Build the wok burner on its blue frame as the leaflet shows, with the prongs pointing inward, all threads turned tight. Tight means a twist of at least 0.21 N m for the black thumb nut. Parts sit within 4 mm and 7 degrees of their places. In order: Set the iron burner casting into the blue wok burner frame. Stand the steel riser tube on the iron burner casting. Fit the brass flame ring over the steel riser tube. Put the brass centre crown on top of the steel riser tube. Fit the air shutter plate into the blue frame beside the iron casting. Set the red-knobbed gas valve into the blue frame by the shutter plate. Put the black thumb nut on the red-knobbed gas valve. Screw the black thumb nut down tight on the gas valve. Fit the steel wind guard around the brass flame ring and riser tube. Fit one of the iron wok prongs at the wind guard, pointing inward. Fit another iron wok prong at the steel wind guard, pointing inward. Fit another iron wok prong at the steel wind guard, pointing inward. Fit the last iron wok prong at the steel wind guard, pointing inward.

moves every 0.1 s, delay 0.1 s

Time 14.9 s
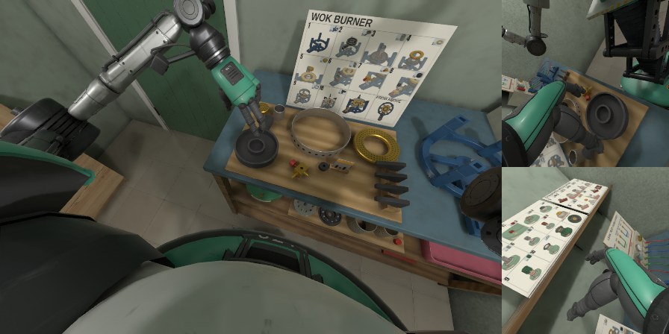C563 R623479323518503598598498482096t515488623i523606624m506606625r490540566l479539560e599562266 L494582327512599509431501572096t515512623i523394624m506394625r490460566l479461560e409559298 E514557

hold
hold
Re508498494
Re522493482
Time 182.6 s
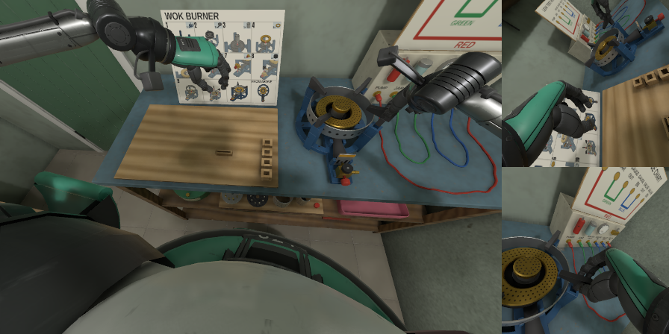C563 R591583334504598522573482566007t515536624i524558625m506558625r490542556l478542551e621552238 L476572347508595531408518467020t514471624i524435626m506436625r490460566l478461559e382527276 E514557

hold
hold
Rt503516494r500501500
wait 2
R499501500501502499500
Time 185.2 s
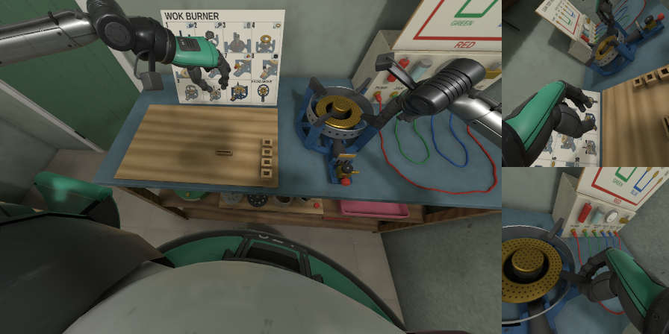C563 R592592335496599514576494565007t515536624i524558626m506558625r490543556l478542551e620555239 L476572347508595531408518467020t514471624i524435626m506436625r490460566l478461559e382527276 E514557

R500499500t500499500
Rt500498500i500502500m500502500
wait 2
R501484496501499499500i500501500r500499502l500499502
R504469490502496497500t500498500i500503500m500502500r500497504l500499503
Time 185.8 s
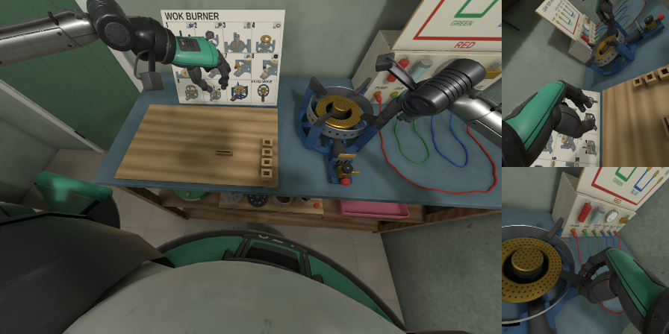C563 R592592335495599514576494565013t515533624i524561626m506561625r490543556l478542551e620555239 L476572347508595531408518467020t514471624i524435626m506436625r490460566l478461559e382527276 E514557

R510461479503491493500t500492500i500508500m500508500r500498506l501498506
R514464469503487490500t500492500r500499505l500499504
R517467464503485489500r500500504l500500503
R518471462503484489500l500500502
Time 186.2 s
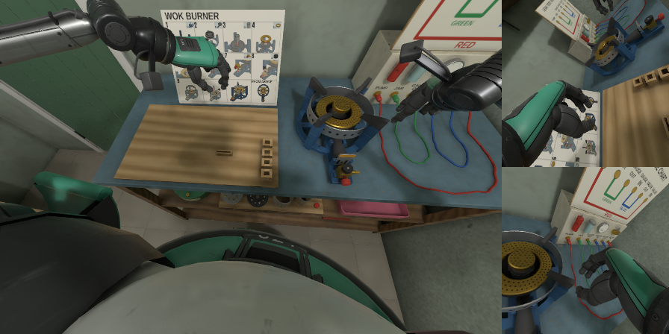C563 R596578328502598518567485572026t515527624i524568626m506567625r490540562l478540556e625547230 L476572347508595531408518467020t514471624i524435626m506436625r490460566l478461559e382527276 E514557

R518473462502483489500r500500502
R517475462501483490500r500500502
R515479468501486492500l501500501
R512485476501490494500e484463458
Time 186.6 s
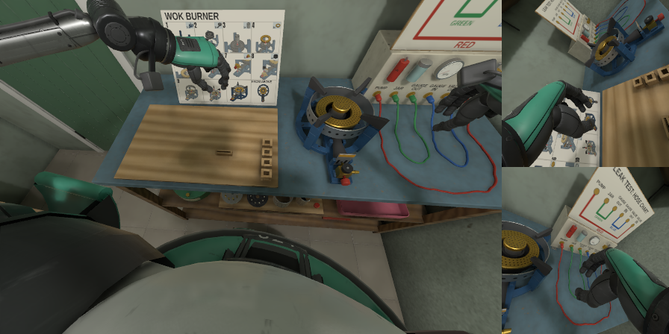C563 R603567313513597523546474585029t515525624i524569626m506569625r490540565l478540558e627526205 L476572347508595531408518467020t514471624i524435626m506436625r490460566l478461559e382527276 E514557

R507492487500495496500l500499501
Rl500499501
hold
hold
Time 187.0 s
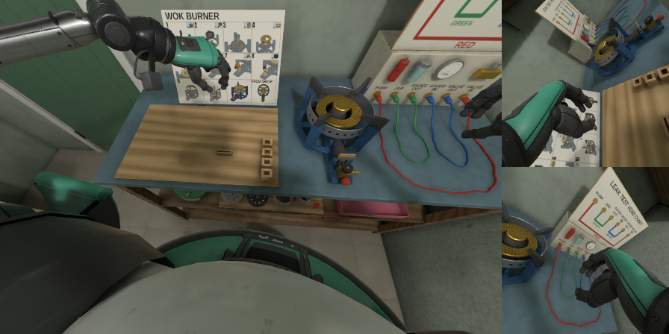C563 R607563306517595525536470589030t515525624i524569626m506569625r490540566l479539559e623516194 L476572347508595531408518467020t514471624i524435626m506436625r490460566l478461559e382527276 E514557

hold
hold
hold
R501500500
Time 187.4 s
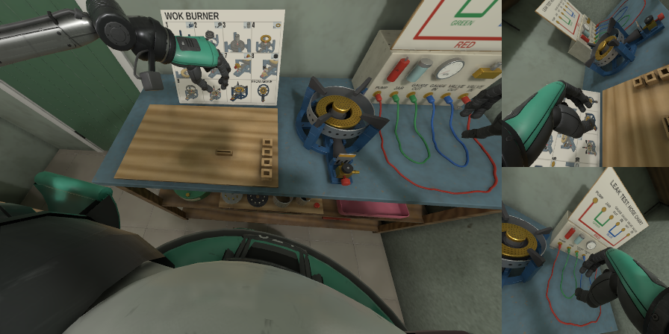C563 R607563306517595525536471589030t515525624i524569626m506569625r490540566l479539560e623516194 L476572347508595531408518467020t514471624i524435626m506436625r490460566l478461559e382527276 E514557

hold
hold
hold
hold
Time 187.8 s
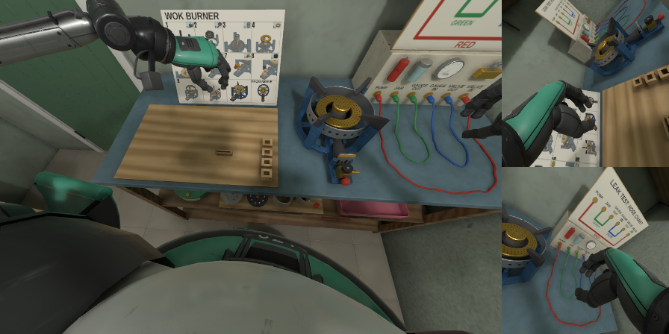C563 R607563306517595525536471589030t515525624i524569626m506569625r490540566l479539560e623516194 L476572347508595531408518467020t514471624i524435626m506436625r490460566l478461559e382527276 E514557

hold
hold
hold
hold
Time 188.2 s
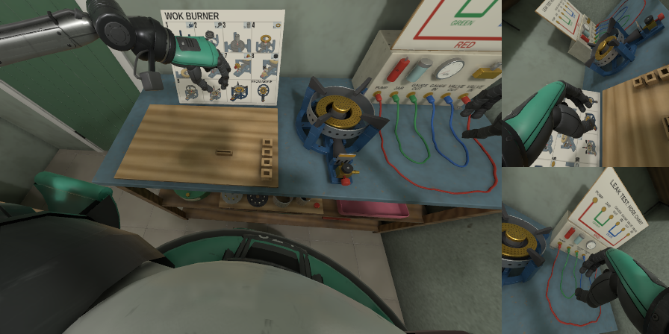C563 R607563306517595525536471589030t515525624i524569626m506569625r490540566l479539560e623516194 L476572347508595531408518467020t514471624i524435626m506436625r490460566l478461559e382527276 E514557

hold
hold
hold
hold
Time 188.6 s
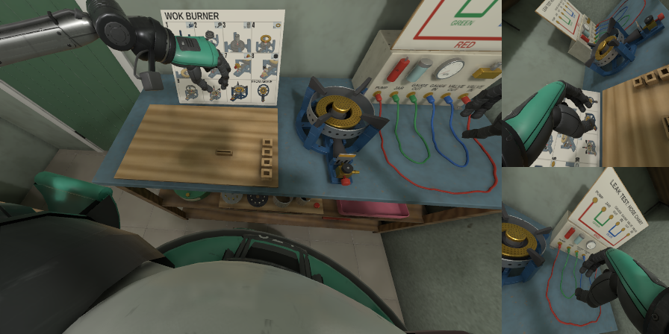C563 R607563306517595525536471589030t515525624i524569626m506569625r490540566l479539560e623516194 L476572347508595531408518467020t514471624i524435626m506436625r490460566l478461559e382527276 E514557

done
